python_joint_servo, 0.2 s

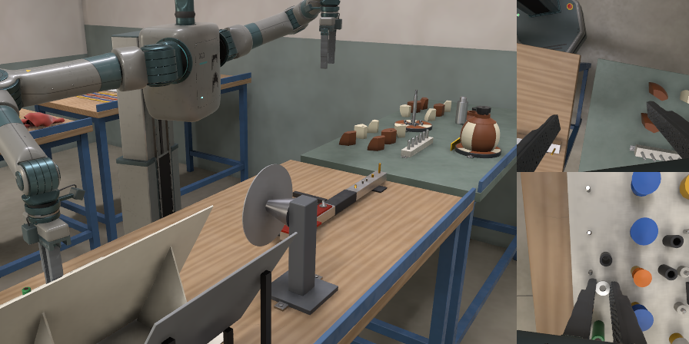R joints 94 129 -114 97 -95 69 -93, 77 -777 20, 0 0 -100, 88 -47 0, 20. L joints 111 67 -82 120 -68 109 -123, 447 375 370, 0 0 -100, 0 100 0, 128. Torso joints 767. Base. Camera 830 -1605 648, -30 89 -33, 95 31 -1
right.servo_j([1.636, 2.256, -1.997, 1.696, -1.663, 1.206, -1.619])
right.gripper.move(0.020)
left.servo_j([1.943, 1.177, -1.433, 2.097, -1.188, 1.906, -2.146])
left.gripper.move(0.128)
torso.move(0.767)
base.move(0.000, 0.000, 0.000)

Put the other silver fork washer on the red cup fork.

right.servo_j([1.636, 2.255, -1.999, 1.694, -1.662, 1.207, -1.620])
right.gripper.move(0.000)
